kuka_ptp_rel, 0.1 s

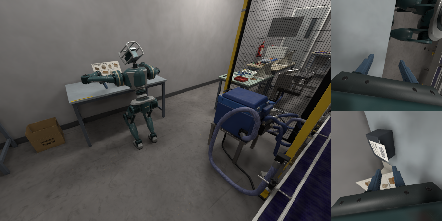R joints 70 46 -56 75 -106 48 100, 701 -268 892, 76 36 -54, -58 -1 -81, 30. L joints 100 74 -101 111 -60 99 -50, 315 307 825, -44 -25 -86, -89 2 45, 70. Torso joints 230. Base. Camera -1541 616 1503, 71 -48 -51, -56 -83 0

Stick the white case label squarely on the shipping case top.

R: PTP_REL {A1 -1.75, A2 -0.85, A3 0.14, A4 -1.60, A5 -0.21, A6 -3.82, A7 -2.11}
L: PTP_REL {A1 -0.01, A2 -0.05, A3 -0.01, A4 -0.04, A5 0.01, A6 0.00, A7 0.01}
